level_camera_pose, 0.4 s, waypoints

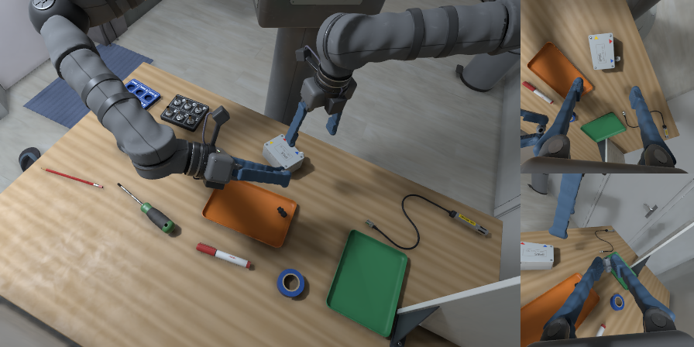R 96 547 319, 94 34 5, 27 -65 -70, 16. L 179 569 455, 1 100 0, 93 -1 37, 95. Camera 1517, 9 86 51, 100 -10 0
R524637330594534505527435430016 L545642364501600500593499537095

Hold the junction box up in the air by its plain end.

R524629332600506508508485401013 L539662368500600500580500560095
